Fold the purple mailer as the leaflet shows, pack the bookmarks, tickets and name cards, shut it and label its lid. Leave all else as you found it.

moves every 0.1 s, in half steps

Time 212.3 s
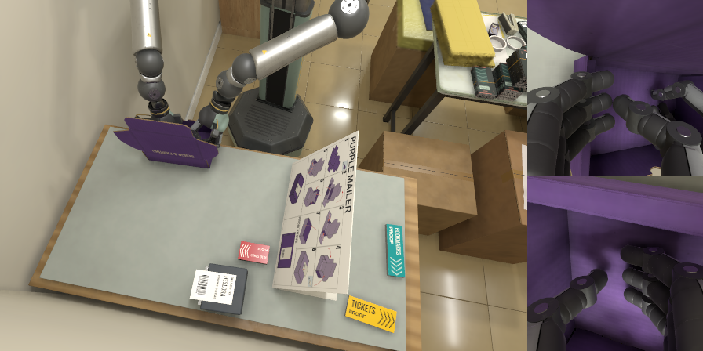C566 R427732378505596473493527596013t500484645i523514646m500515646r477515647e424620461 L458715370458584465409460512000t500507641i523490645m500490645r477494643e557628413

Lr500489505
Lr500488505
Ri500528506 Li500499500r500487505
Lr500486505
Lr500485504
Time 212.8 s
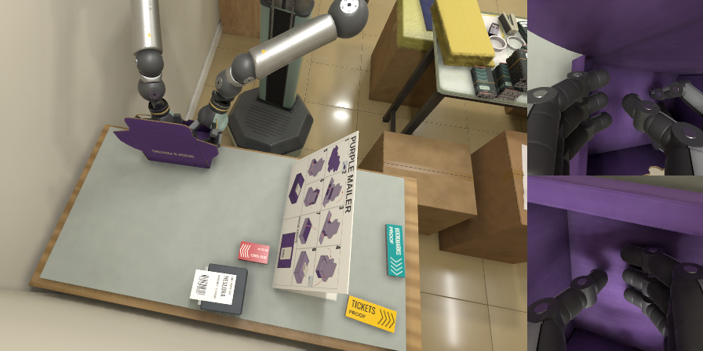C566 R427732378505596473493527596013t500484645i523514646m500515646r477515647e424620461 L457715370458584465409459512012t500516645i523486646m500486646r477491645e556627413

Lr500485504
Lr500484504
R501522512 L504518501
R498504509502502493500 L504524501r500484504
R496478507 L506530501r500484504
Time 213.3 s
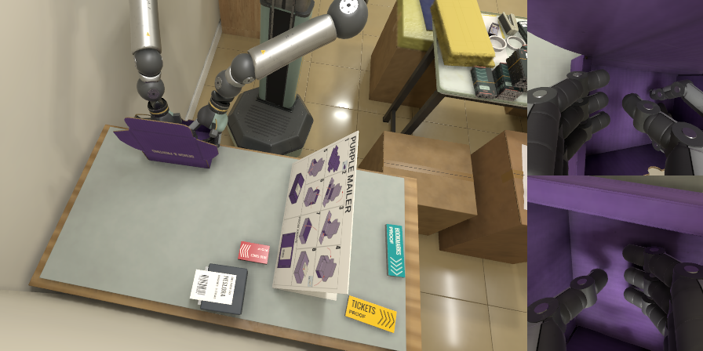C566 R427730378506596473494527596016t500484645i523520649m500517647r477515647e424619461 L457715370458584465409459512013t500516645i523486646m500486646r477490645e556628413

R496438507i500526505m500499500 Lr500483504
R499408502499500496500i500514502 Lr500481505
R498408500494488499500i500485497m500497499 Lr500480505
R497432505489472505500i500477496 L507524502r500479505
R488460509482452511500i500478495 L505512503
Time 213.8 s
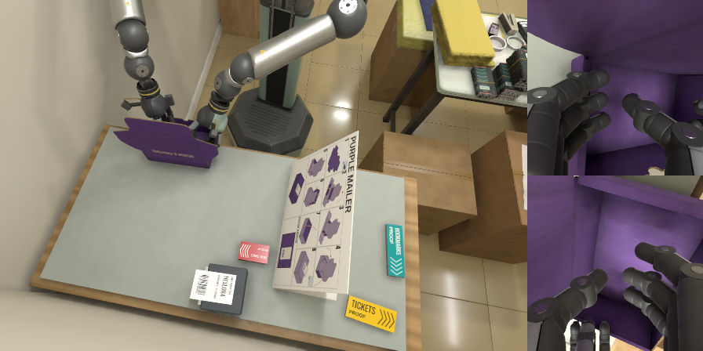C566 R426712380508595470485531594014t500484645i523527650m500515647r477515647e411604465 L457715370458584466409460512013t500516645i523486646m500486646r477490645e556627413

R479478514477434514500i500487496e447482538 L501496504498502499500t500502500i500498500m500498500r500476505
R471490515475428514500i500494498e448500542 L499476502497502486500t500506500i500494500m500494500r500473504
R469492510473428515500e459506535 L500462508493500471500t500506500i500493500m500493500r500477502
R467494498473430515500e476514527 L518474539491498463500i500495500m500495500r500495499
R467496490475434514500e489528513 L541502566492498461500r500511497
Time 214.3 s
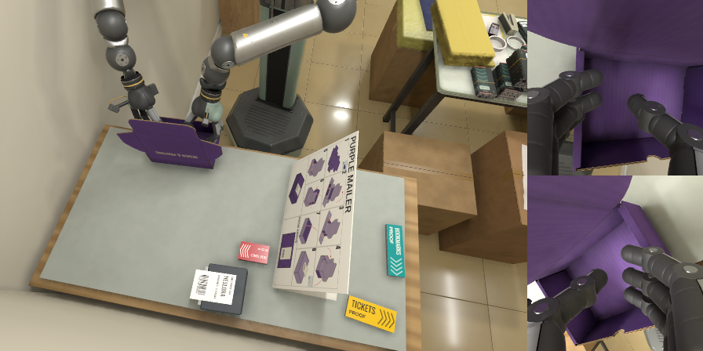C566 R419709381519589458429542556013t500484645i523515647m500515646r477515647e399602475 L458709373474589463404477514024t500521645i523480646m500480646r477462650e548622412

R471496484475434514500e498534509 L541526556493500463500r500516497
R480500484476440512500e509528494 L526542531494500468500
R487518491483462508500 L514554513497500480500r500507499
R497534497493484504500 L505558503498500492500
R502538501 L504552499
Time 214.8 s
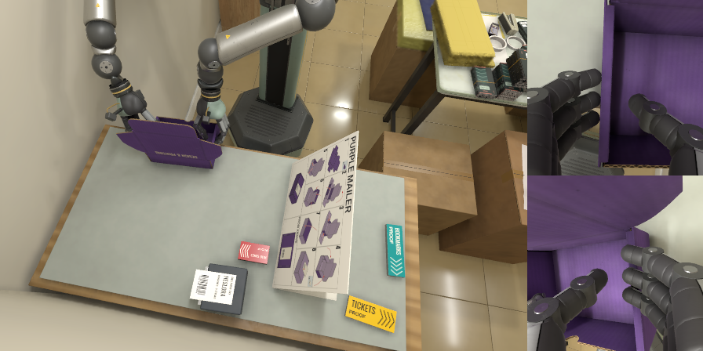C566 R413713377531583454410541513013t500484645i523515647m500515646r477511645e400608476 L464722380494591458401500514026t500522645i523479647m500479647r477478647e537626418

R505530503 L502536501t500499500m500502500r500502500
R510534506r500506503 L503520503t500496500m500505500r500505500
R512536505502500500500r500510505 Lr500505500
R514534507r500513507 Lt500496500m500499500r500502500
Rr500516508 Lt500496500r500500499
